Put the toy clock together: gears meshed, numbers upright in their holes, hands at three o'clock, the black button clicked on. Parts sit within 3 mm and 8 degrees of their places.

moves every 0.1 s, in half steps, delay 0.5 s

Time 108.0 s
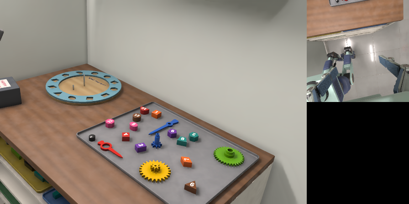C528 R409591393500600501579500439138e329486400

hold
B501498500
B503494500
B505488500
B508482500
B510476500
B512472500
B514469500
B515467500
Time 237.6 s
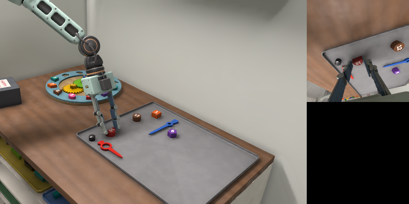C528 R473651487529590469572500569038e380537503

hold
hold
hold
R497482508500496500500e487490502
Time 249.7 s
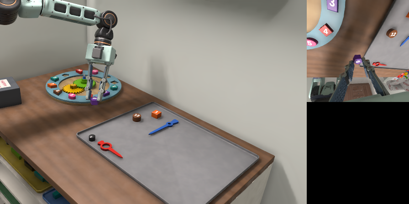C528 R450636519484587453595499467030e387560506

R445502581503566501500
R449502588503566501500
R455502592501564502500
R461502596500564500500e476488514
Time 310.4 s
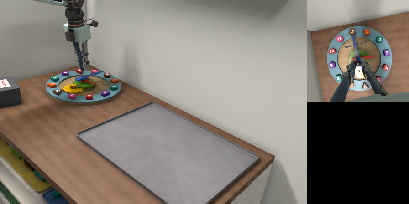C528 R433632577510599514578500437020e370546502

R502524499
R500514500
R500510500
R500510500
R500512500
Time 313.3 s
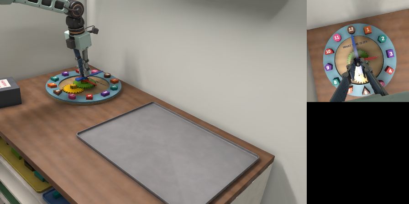C528 R434639577510598514578501437020e371548502

R500472500
R508460485e493480494
R522456458
R533458438
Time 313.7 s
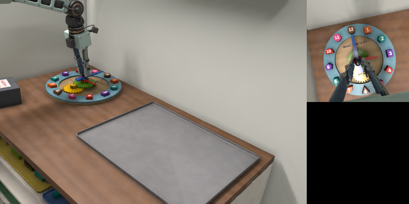C528 R434638577510598514578501437029e371548502

R541460423
R546466419
R547468416
R546472414
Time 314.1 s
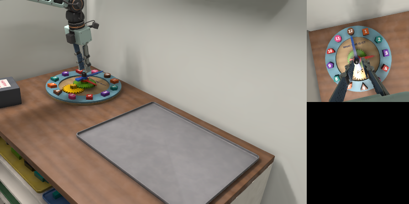C528 R435632574510598514578501437029e370545501

R545474412e511464473
R548476413
R548478413
R548480413
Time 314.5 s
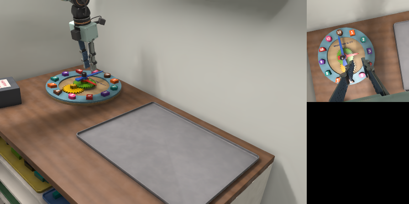C528 R445624558510598515578501437029e370533495

R546482414
R545486417e524482475
R543490422e524488480
R535498437e523492483
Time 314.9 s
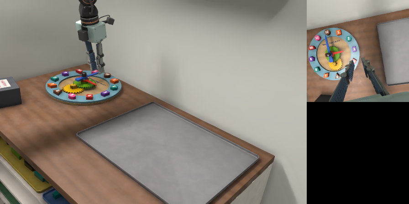C528 R455618539511598515578501438029e373524489

R526506452e518498487
R514508473
R506504488
hold
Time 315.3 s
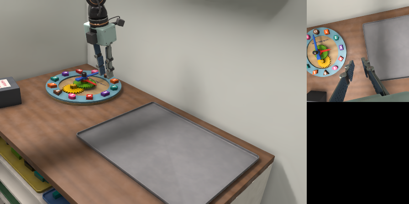C528 R466614520511598515578501437029e379518482

hold
hold
hold
hold
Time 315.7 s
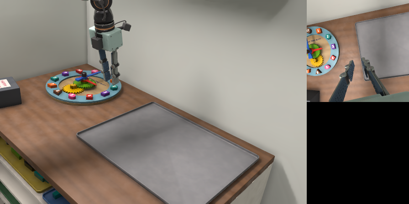C528 R471615511510598514578501437029e383517479

hold
hold
hold
hold
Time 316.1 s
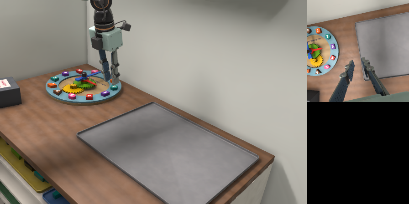C528 R471615511511598514578501437029e383517479

hold
hold
hold
hold
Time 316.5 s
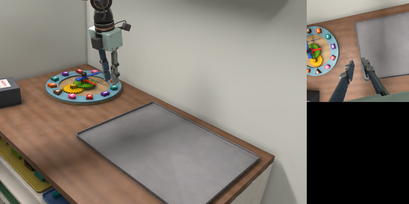C528 R471615511511598514578501437029e383517479

done
